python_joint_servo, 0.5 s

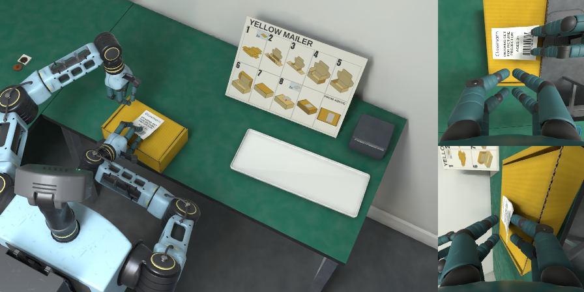R joints 54 -7 -82 91 -10 -100 -102, 499 114 106, 88 -7 -47, -47 -7 -88, 18, tips 18 -27 131, 19 7 132, -19 6 130, -19 -28 131. L joints 89 33 -76 67 93 -98 29, 574 182 173, -3 -18 -98, -99 11 1, 3, tips 19 9 131, 19 -10 131, -19 -10 131, -19 9 131. Torso joints 617. Base. Camera -283 -517 1692, 47 20 -86, 45 -89 4
right.servo_j([0.941, -0.123, -1.439, 1.584, -0.172, -1.754, -1.788])
right.gripper.move(0.018)
right.move_thumb(0.018, -0.027, 0.131)
right.move_index(0.019, 0.007, 0.132)
right.move_middle(-0.019, 0.006, 0.130)
right.move_ring(-0.019, -0.028, 0.131)
left.servo_j([1.554, 0.572, -1.318, 1.176, 1.628, -1.710, 0.506])
left.gripper.move(0.003)
left.move_thumb(0.019, 0.009, 0.131)
left.move_index(0.019, -0.010, 0.131)
left.move_middle(-0.019, -0.010, 0.131)
left.move_ring(-0.019, 0.009, 0.131)
torso.move(0.617)
base.move(0.000, 0.000, 0.000)

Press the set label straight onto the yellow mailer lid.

right.servo_j([0.942, -0.125, -1.439, 1.582, -0.172, -1.754, -1.789])
right.move_index(0.019, 0.006, 0.131)
right.move_middle(-0.019, 0.005, 0.130)
left.servo_j([1.538, 0.289, -1.420, 1.000, 1.471, -1.673, 0.590])
left.move_thumb(0.018, 0.009, 0.131)
left.move_middle(-0.019, -0.009, 0.131)
left.move_ring(-0.019, 0.010, 0.131)
